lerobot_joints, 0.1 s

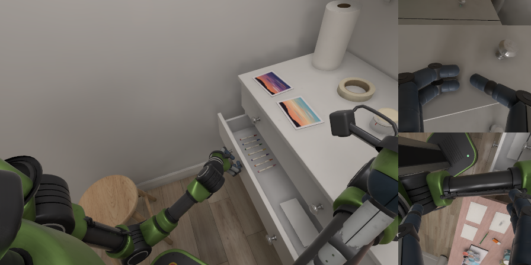R joints 23 78 119 -3 108 2, 255 -289 1066, -23 11 -97, 86 -44 -25, 126, tips 0 -75 146, 12 74 147, -12 74 147. L joints -30 4 110 133 65 93, 607 16 555, 64 -29 -71, 61 75 24, 13, tips 0 16 129, 12 -15 131, -12 -14 130. Torso joints 224. Camera 117 -207 1361, 53 42 -74, 48 -87 -15
{"right_j1.pos": 23.2, "right_j2.pos": 78.4, "right_j3.pos": 119.0, "right_j4.pos": -3.0, "right_j5.pos": 108.4, "right_j6.pos": 1.7, "right_grip.pos": 100, "right_thumb_x.pos": 0.0, "right_thumb_y.pos": -74.8, "right_thumb_z.pos": 145.6, "right_index_x.pos": 11.5, "right_index_y.pos": 73.6, "right_index_z.pos": 146.7, "right_middle_x.pos": -11.5, "right_middle_y.pos": 73.6, "right_middle_z.pos": 146.7, "left_j1.pos": -29.7, "left_j2.pos": 3.8, "left_j3.pos": 109.9, "left_j4.pos": 132.5, "left_j5.pos": 64.6, "left_j6.pos": 92.7, "left_grip.pos": 11, "left_thumb_x.pos": 0.0, "left_thumb_y.pos": 15.9, "left_thumb_z.pos": 129.1, "left_index_x.pos": 11.5, "left_index_y.pos": -15.4, "left_index_z.pos": 130.8, "left_middle_x.pos": -11.5, "left_middle_y.pos": -13.8, "left_middle_z.pos": 129.9, "t1.pos": 224.1}

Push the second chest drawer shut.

{"right_j1.pos": 23.2, "right_j2.pos": 78.3, "right_j3.pos": 119.0, "right_j4.pos": -3.0, "right_j5.pos": 108.4, "right_j6.pos": 1.7, "right_grip.pos": 100, "right_thumb_x.pos": 0.0, "right_thumb_y.pos": -74.8, "right_thumb_z.pos": 145.6, "right_index_x.pos": 11.5, "right_index_y.pos": 73.6, "right_index_z.pos": 146.8, "right_middle_x.pos": -11.5, "right_middle_y.pos": 73.6, "right_middle_z.pos": 146.8, "left_j1.pos": -31.5, "left_j2.pos": 11.4, "left_j3.pos": 100.5, "left_j4.pos": 130.7, "left_j5.pos": 64.6, "left_j6.pos": 95.5, "left_grip.pos": 12, "left_thumb_x.pos": 0.0, "left_thumb_y.pos": 16.5, "left_thumb_z.pos": 129.1, "left_index_x.pos": 11.5, "left_index_y.pos": -15.5, "left_index_z.pos": 130.7, "left_middle_x.pos": -11.5, "left_middle_y.pos": -16.2, "left_middle_z.pos": 131.7, "t1.pos": 224.1}
